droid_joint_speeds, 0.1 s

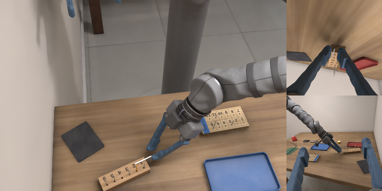R joints 29 31 -36 126 -100 55 -51, 398 69 294, 2 100 -7, 100 -2 2, 124. L joints 16 98 -54 130 41 -40 76, 416 438 48, 57 -4 -82, 7 100 0, 15. Camera 638 745 818, -30 -51 -80, -87 50 1

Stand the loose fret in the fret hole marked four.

[0.00, 0.00, 0.00, 0.00, 0.00, 0.00, 0.00, 0.00, 0.00, 0.00, 0.00, 0.00, 0.00, 0.00, 0.00, 0.88]
